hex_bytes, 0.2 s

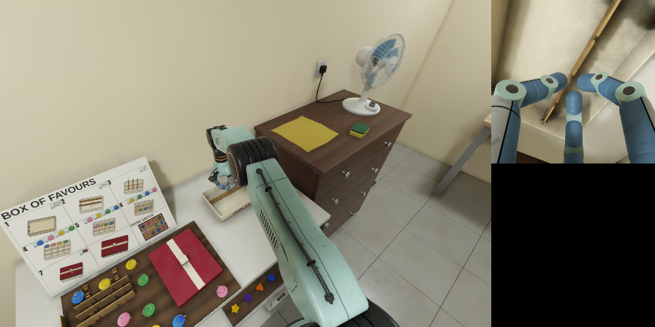R -81 722 684, 8 99 -7, -57 11 81, 12, tips 0 -16 146, 11 7 146, -11 8 146. Base. Camera 779, 0 65 76, 100 0 0

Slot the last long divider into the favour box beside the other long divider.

8027FE7F3800800800E4D8008008008008008007F57F4805800800800
